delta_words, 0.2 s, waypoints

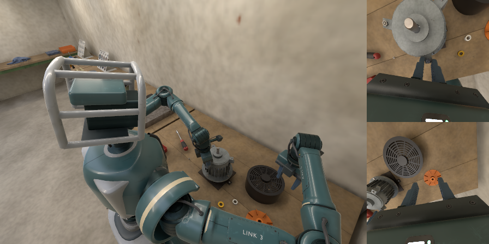R 347 617 372, -1 100 1, 51 1 -86, 50. L 59 693 551, 16 98 13, 15 10 -98, 18. Base. Camera 869, -6 61 79, 100 10 0

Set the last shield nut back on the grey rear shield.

R right 0 L left 11 up 25 away 17 tipaway 0 B500500500
